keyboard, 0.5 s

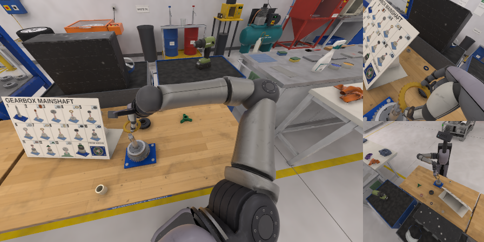R -195 351 304, -36 92 -16, -43 0 90, 34, tips 13 7 105, 13 69 105, 5 38 53, -9 35 47. Base. Head -35 48. Camera 579, 0 74 67, 100 0 0

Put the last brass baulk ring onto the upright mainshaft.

> a6 f9 s14 x15
